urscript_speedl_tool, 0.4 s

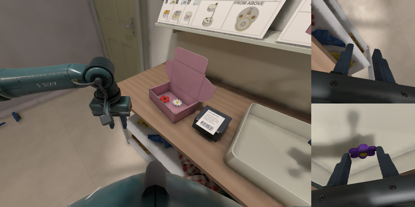R 500 325 156, 22 97 12, -49 1 87, 46. L -136 345 256, -2 100 0, -100 -2 0, 35. Base. Head 0 43. Camera 465, 0 68 73, 100 0 0

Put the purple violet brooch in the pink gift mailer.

speedl(in_tool([0.175, 0.235, -0.043, -0.05, 0.06, -0.23]), a=5) # right
rq_move(154) # right
speedl(in_tool([0.000, 0.000, 0.000, 0.00, 0.00, 0.00]), a=5) # left
rq_move(172) # left
set_base([0.000, 0.000, 0.000])
set_head([0.00, 0.00])
